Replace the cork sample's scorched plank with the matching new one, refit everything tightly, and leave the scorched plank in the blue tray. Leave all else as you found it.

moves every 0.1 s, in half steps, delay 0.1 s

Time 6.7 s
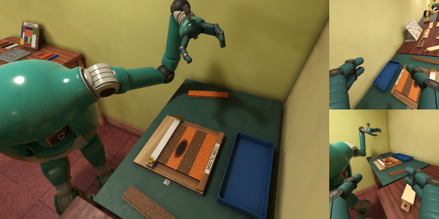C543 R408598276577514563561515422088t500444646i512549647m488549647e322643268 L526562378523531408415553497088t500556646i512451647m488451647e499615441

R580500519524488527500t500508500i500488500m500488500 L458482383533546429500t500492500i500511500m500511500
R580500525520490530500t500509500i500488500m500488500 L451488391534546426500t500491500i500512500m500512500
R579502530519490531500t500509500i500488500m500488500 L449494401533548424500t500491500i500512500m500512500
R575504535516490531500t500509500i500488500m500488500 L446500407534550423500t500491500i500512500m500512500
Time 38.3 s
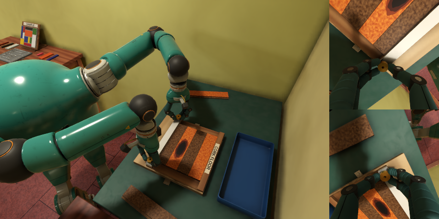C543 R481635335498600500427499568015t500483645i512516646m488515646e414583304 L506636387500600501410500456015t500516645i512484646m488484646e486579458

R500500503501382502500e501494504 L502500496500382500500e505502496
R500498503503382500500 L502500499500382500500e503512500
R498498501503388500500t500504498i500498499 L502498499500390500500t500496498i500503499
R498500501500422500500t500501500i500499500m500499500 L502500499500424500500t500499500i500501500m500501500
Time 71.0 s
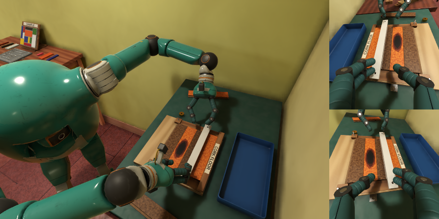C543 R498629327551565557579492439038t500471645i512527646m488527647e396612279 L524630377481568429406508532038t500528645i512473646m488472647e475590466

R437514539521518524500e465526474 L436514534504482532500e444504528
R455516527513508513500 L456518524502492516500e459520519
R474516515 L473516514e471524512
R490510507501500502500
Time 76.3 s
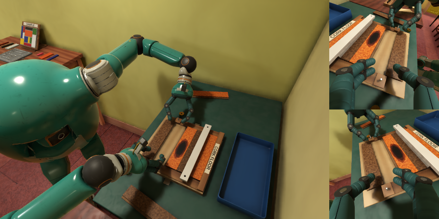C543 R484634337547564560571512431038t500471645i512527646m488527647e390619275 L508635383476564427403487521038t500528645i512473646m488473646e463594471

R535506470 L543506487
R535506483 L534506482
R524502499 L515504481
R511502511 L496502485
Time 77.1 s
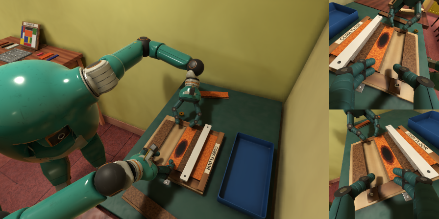C543 R491636335547564560571512431039t500471645i512527646m488530647e394617278 L512637379477564427403488521039t500528645i512473646m488471646e469595469

R487504513 L482506506501502502500
R479504516m500496499 L476504508m500503501
R477504516 L475504510
R479504516m500495499 L476504508m500505500e483492508
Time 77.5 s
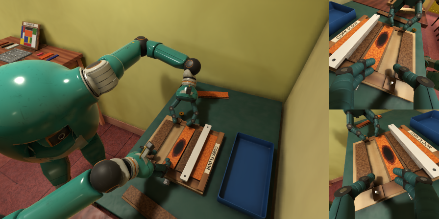C543 R487636337548565560571512431040t500471645i512527646m488530646e392618276 L509637381477565427403488521040t500528645i512473646m488469647e465595470

R486504511m500495500 L481506505m500506500
R490502507m500495500 L488504504
R492498499 L495498506m500506500
R494494495m500496500 L500494507m500506500
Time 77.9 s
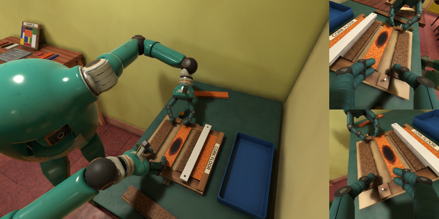C543 R484636338547564560571512431038t500471645i512527646m488526646e390618275 L506637382476565428403488521038t500528645i512473646m488473647e463593471

R496494495m500499500 Lm500502500
Rm500502500 L501498502m500498500
L500498500m500497500
hold
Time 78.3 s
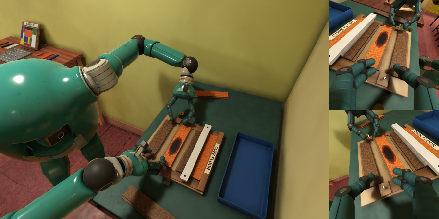C543 R484635338547564560571512431038t500471645i512527646m488526646e390618275 L507636383476565428403487521038t500528645i512473646m488474647e463593471

R502500496m500501500 L503500500
R506500485 L512500503
R511502481499500498500 L518500501
R514502495 L508500494
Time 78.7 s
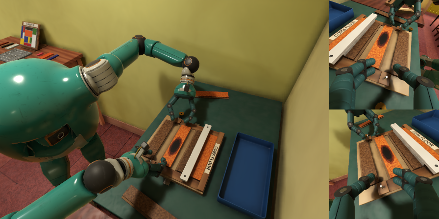C543 R486635335547564560572512431038t500471645i512527646m488527646e390618275 L509636383475565428403487522038t500528645i512473646m488473647e465594471

R510502510 L496502488
R504504515 L490506490
R500508513 L490508493
R493506510 L492506499
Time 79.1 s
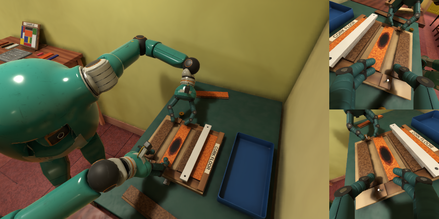C543 R487636338548564560572511431038t500471645i512527646m488527646e391618276 L508637381476565428403488521038t500528645i512473646m488473646e465594471

R489504509 L490504500
R490504507 L490504500
R492502506 L490502503
R492496499 L495498506
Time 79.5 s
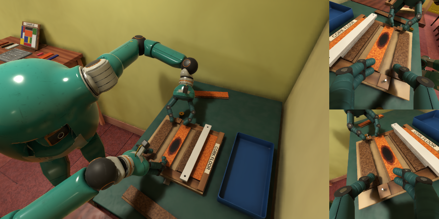C543 R485636339548564560571511431039t500471645i512527646m488529646e390619276 L506637382476565428403488521039t500528645i512473646m488470647e463594471

R491492495m500497501 L500494510m500503500
Rm500499500
hold
R502500499
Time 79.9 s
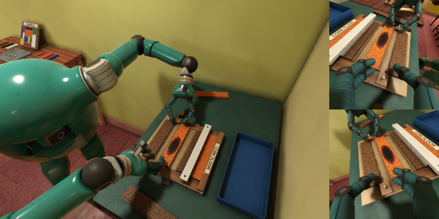C543 R483635338547564560572511431038t500471645i512527646m488527647e389618275 L506636383476565428403487521038t500528645i512473646m488473647e463594472

Lm500499500
R500498500 L500494500500502500500t500506500i500493500m500494500
R500492500 L500480497499506496500t500507500m500493500
R500488500 L500470493499516483500
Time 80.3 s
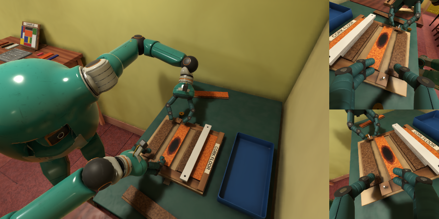C543 R484634338547564560572512431038t500471645i512527646m488527646e389618275 L507634383475565428403489523047t500533645i512469646m488469647e463593471

R500486500 L497474482501540456500
R500484497 L494482472500562434500e530502487
R499484496e501488494 L493488468499574427500
R497484492499500498500 L494490466501580429500
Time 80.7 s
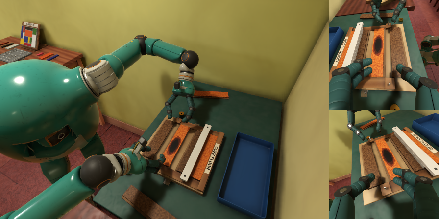C543 R483631337547564560571512431038t500471645i512527646m488527646e390617274 L505630378477575438424526560051t500535645i512466646m488466647e469593469

R497478490 L496492468503584432500
R495486486499502498500 L494496469504586436500
R495480486499502496500 L494492466505590441500
R493482485499502496500 L494492466506592445500
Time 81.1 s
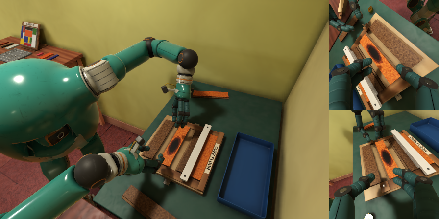C543 R482627335549564559571509430038t500471645i512527646m488527646e388614272 L505629371481587455495545589052t500535645i512466646m488466647e481594462

R493488478499504496500 L493494468508594451500
R489492473496504495500 L493496468509596455500e559474449
R488496471495504494500 L493498468509600460500e557468446
R489496473497504492500 L494500469510602464500e553468444
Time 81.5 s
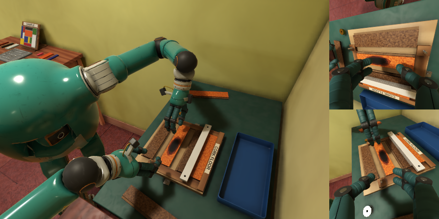C543 R480625329554563555569504428038t500471645i512527646m488527646e384614269 L503628364486596475576526560052t500535645i512466646m488466647e494589451

R492496476498504494500 L495504471512602470500
R493496480 L495508471513602475500
R495500484499502498500 L495514474513604480500
R496498488498502497500 L496518478513602485500
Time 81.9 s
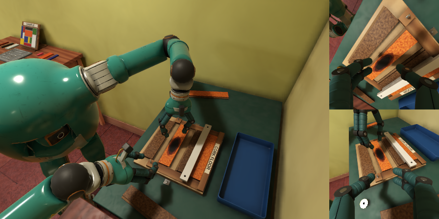C543 R479624325557562554568502427038t500471645i512527646m488527646e381615266 L503630359491599492600509499052t500535645i512466646m488466647e504582438

R494498489 L495518481513586490500
R495498491499502498500 L496514485511562494500
R498500494 L500506493506532498500
hold
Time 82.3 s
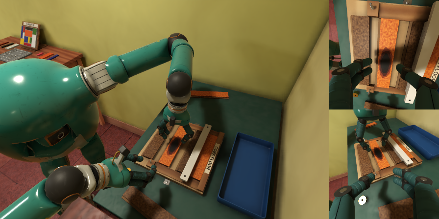C543 R478624323558562553567500426038t500471645i512527646m488527646e379615265 L502633356494600503588507454052t500535645i512466646m488466647e509578429

L500500500
L500500500500500500500
hold
hold
L502518503
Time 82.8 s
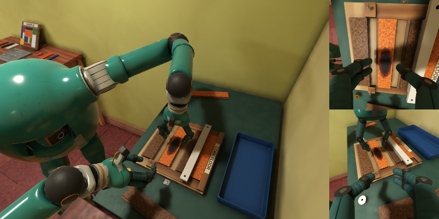C543 R478624323558562553567500426038t500471645i512527646m488527646e379615265 L502633356494600504588507453052t500535645i512466646m488466647e509578429

L505536504500502500500
L504538502e498496501
L503532500t500496500i500504500m500504500e499492498
L500518500t500495500i500505500m500505500
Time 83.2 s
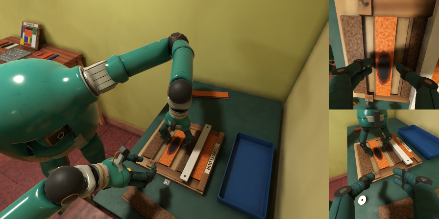C543 R478624323558562553567500426038t500471645i512527646m488527646e379615265 L503640357494600504588507452050t500534645i512467646m488467647e508577429

L500506500m500505500
Lt500495500i500505500m500505500
L498500501500498500500t500495500i500505500m500505500
Lt500495500m500504500
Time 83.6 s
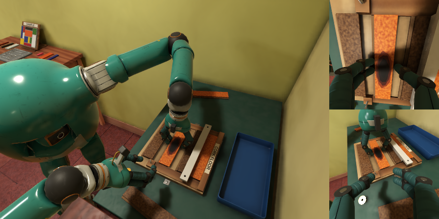C543 R478624323558562553567500426038t500471645i512527646m488527646e379615265 L503641357494600503588507453039t500529645i512473646m488473647e508577429

L500498500t500499500i500501500m500501500
Lt500496499i500502499m500503499
L500498500t500493498i500505499m500505499
Lt500492498i500506499m500506499
Lt500491498i500507499m500507499
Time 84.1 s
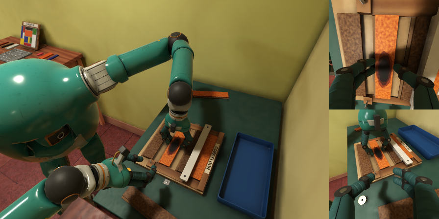C543 R478624323558562553567500426038t500471645i512527646m488527646e379615265 L503640357494600503588507453038t500528645i512473646m488473647e508577429

L500498500m500508498
L500486500i500508498
L500468500
L500450500
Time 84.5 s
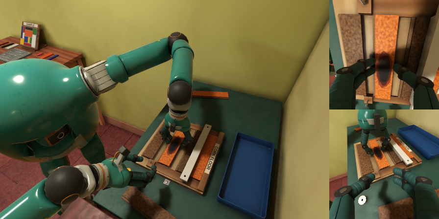C543 R478624323558562553567500426038t500471645i512527646m488527646e379615265 L503638357494600503588507453037t500528645i512473647m488474647e508577429

L506440498
L532446483
L560460464500502500500
L584480448
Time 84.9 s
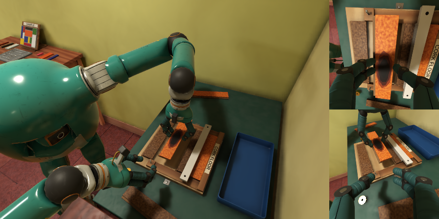C543 R478624323558562553567500426038t500471645i512527646m488527646e379615265 L508627355494600503588507453037t500528645i512473647m488474647e510575425

L596494441
L602500439
L603500441
L602500439499502498500
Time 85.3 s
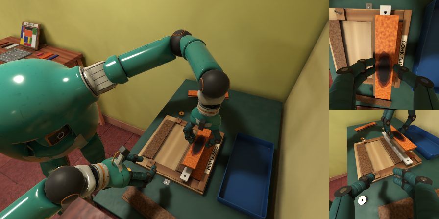C543 R478624323558562552567500426038t500471645i512527646m488527646e379615265 L529625342494600504588507452037t500528645i512473647m488474647e512567409

L602500439
L594502442e498484396
L582502449e496500400
L562504462
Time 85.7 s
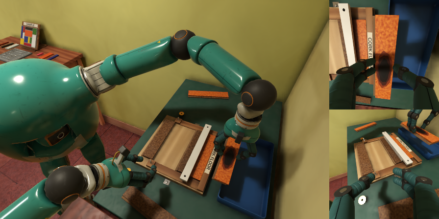C543 R478624323558562552567500426038t500471645i512527646m488527646e379615265 L550625330493600504587508452037t500528645i512473647m488474647e512563387

L540502477
L520502490
hold
hold
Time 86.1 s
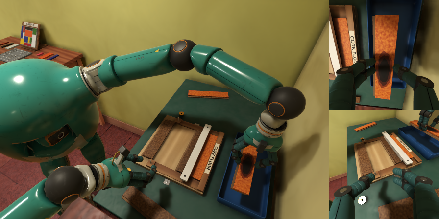C543 R478624323558562553567500426038t500471645i512527646m488527646e379615265 L557625325494600504587507452037t500528645i512473647m488474647e511564379

hold
L511508494
L521516489
L515528491
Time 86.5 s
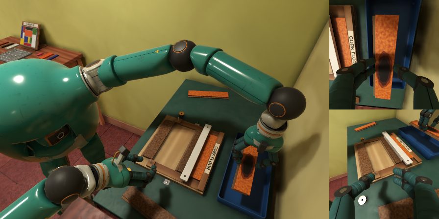C543 R478624323558562553567500426038t500471645i512527646m488527646e379615265 L559627325494600503587507452037t500528645i512473647m488474647e511566376

L505532496
L500522500
hold
hold
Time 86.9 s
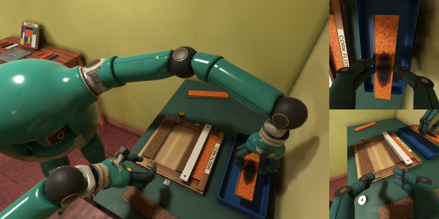C543 R478624323558562553567500426038t500471645i512527646m488527646e379615265 L560632324494600504587507452037t500528645i512473647m488474647e511568375

hold
L502514503
L505532506502498499500
L503544508
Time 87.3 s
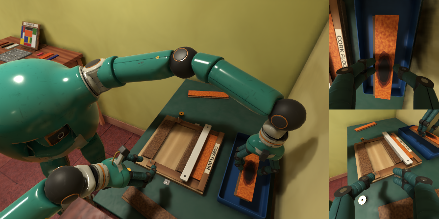C543 R478624323558562553567500426038t500471645i512527646m488527646e379615265 L561635325495600504588507452037t500528645i512473647m488474647e511569375

L501546502
L500538500
L499524498t500494499i500506499m500506499
L500510500t500498500i500502500m500502500
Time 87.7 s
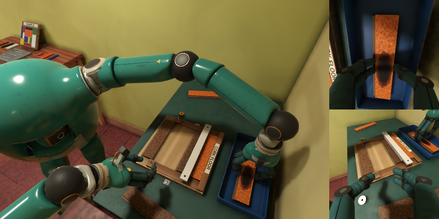C543 R478624323558562553567500426038t500471645i512527646m488527646e379615265 L561643325495600504588507452037t500528645i512473647m488474647e512571375

L500502500t500501500i500499500m500499500
Lt500502500i500498500m500498500
Lt500503500i500496500m500496500
Lt500504500i500495500m500495500
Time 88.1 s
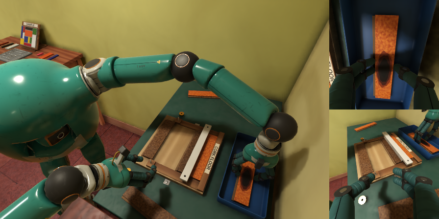C543 R478624323558562553567500426038t500471645i512527646m488527646e379615265 L561643325495600504588506452042t500530646i512471647m488472647e512571375

Lt500504500i500494500m500494500
Lt500503500i500496500
Lt500502500
hold
L500490500
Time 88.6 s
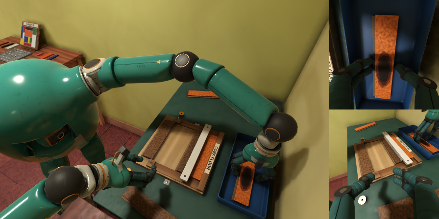C543 R478624323558562553567500426038t500471645i512527646m488527646e379615265 L561643325495600504588506453051t500534646i512466647m488466647e512571375

L500478500
L500458500
L500442503500498500500
L499436518500492500500
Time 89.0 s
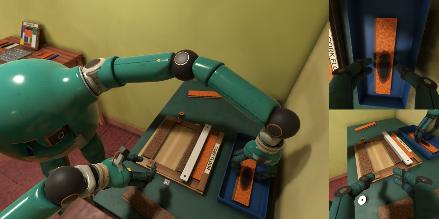C543 R478624323558562553567500426038t500471645i512527646m488527646e379615265 L561637325495600504588506453051t500535646i512466647m488466647e511568376

L496444541500482500500
L493468576500464500500
L492492605500448497500
L489504617500442497500
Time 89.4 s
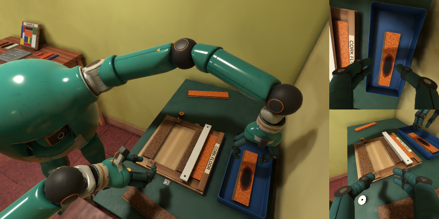C543 R478624323558562553567500426038t500471645i512527646m488527646e379615265 L559627337495600503596505471051t500535646i512466647m488466647e513565395

L488504615502442499500
L489504607500446500500
L490504596500452500500
L494502570500466500500e486526564
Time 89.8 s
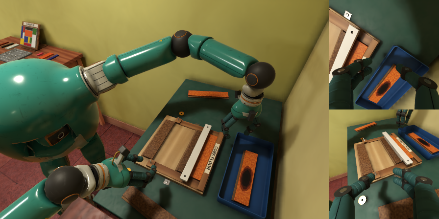C543 R478624323558562553567500426038t500471645i512527646m488527646e379615265 L557628361497600501599503512051t500535646i512466647m488466647e511573420

L497500545501478502500
L499500521503488500500
L499500506
hold
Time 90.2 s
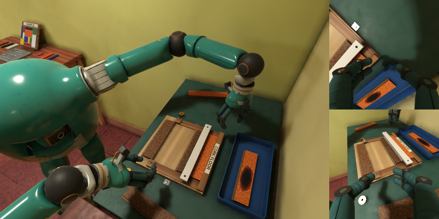C543 R478624323558562553567500426038t500471645i512527646m488527646e379615265 L556628369497600501596503527051t500535646i512466647m488466647e510575425

hold
L498500517500492500500
L495498539500482500500
L494498568498468501500
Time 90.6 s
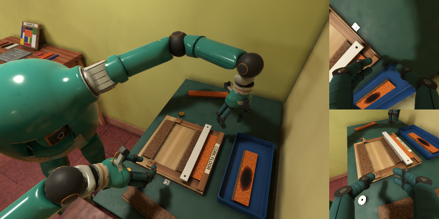C543 R478624323558562553567500426038t500471645i512527646m488527646e379615265 L556628372497600501595503531051t500535646i512466647m488466647e509577429

L492500592497458500500e467530571
L489502610499450498500e457530579
L489500620500444500500t500504500i500496500m500497500e450528576
L489500620500442500500e447518572
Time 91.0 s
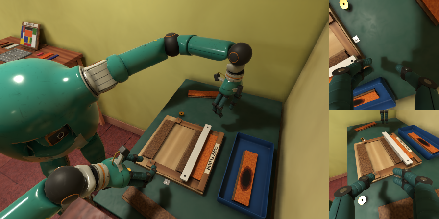C543 R478624323558562553567500426038t500471645i512527646m488527646e379615265 L554628392498600499580503560051t500535646i512466647m488466647e500583445

L489502620498444501500e440496566
L489508620498444501500
L488514615500442503500
L490528601500446503500
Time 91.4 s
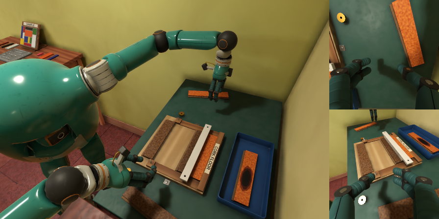C543 R478624323558562553567500426038t500471645i512527646m488527646e379615265 L551629418499600496547504588058t500538646i512463647m488463647e487585458

L493540586500454500500
L495536562500466500500
L497526538500478500500
L499514518500490500500
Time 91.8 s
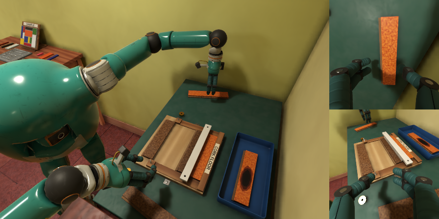C543 R478624323558562553567500426038t500471645i512527646m488527646e379615265 L549636435499600496517505598058t500538646i512463647m488463647e480588463

hold
hold
hold
hold
L496516498t500497500i500504500m500503500
